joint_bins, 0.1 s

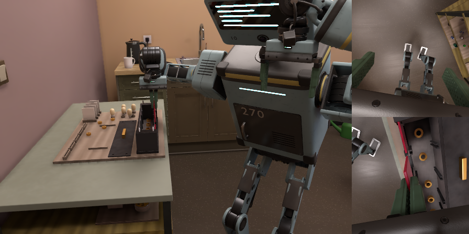R joints -28 82 83 137 106 -111 -1, 286 -418 178, 1 0 -100, 67 -74 1, 3. L joints 146 36 -73 103 122 -115 78, 401 161 353, 0 0 -100, 0 -100 0, 110. Torso joints 388. Base. Camera 1127 391 546, -73 -60 -34, -63 78 -3

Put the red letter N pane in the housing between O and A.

128 127 127 129 127 128 127 0 128 128 128 128 128 128 128 255 128 128 128 128
